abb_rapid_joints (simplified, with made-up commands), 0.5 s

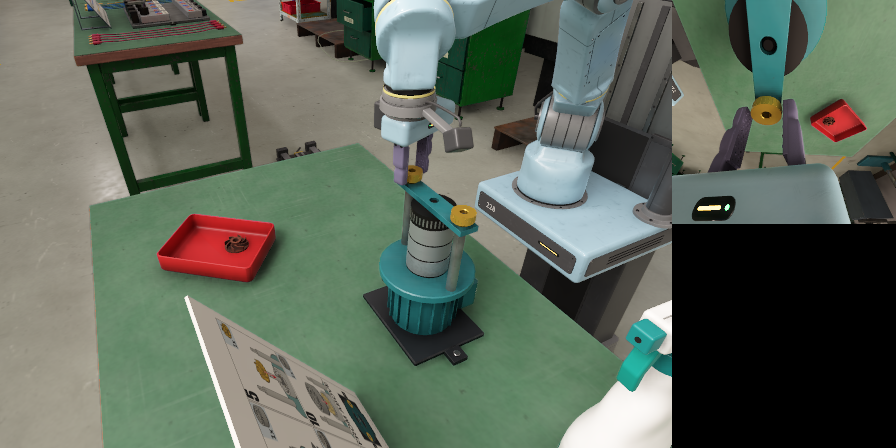R joints -39 34 -36 74 -8 94 47, 594 173 1059, -1 0 -100, 95 32 -1, 35. Torso joints 452. Camera 901 626 1364, -33 -74 -58, -90 43 -2
MoveAbsJ [-38.7,34.2,-36.1,73.8,-8.2,94.0,46.6], v10, fine, tool0;
g_MoveTo 35.2;
Set_torso [451.7];

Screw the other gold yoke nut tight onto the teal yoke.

MoveAbsJ [-31.7,30.0,-19.6,76.4,-16.7,90.0,-10.1], v150, fine, tool0;
